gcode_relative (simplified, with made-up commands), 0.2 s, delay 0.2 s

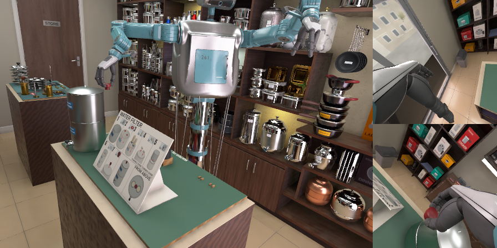R 227 -571 388, 1 1 -100, 58 -82 0, 27, tips 15 24 124, 23 65 125, 6 66 125. L 661 145 608, 1 -18 -98, -99 14 -3, 72, tips 15 13 123, 15 -106 124, 6 -44 75. Base. Camera 1462 -494 632, -91 25 -34, 24 97 7

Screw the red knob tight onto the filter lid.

T1 G91 G1 X-31.5 Y-38.1 Z5.4 A0.1 B0.1 C-3.2 S12.1
T2 G91 G1 X0.0 Y0.0 Z0.0 A0.0 B0.0 C0.0 S72.3
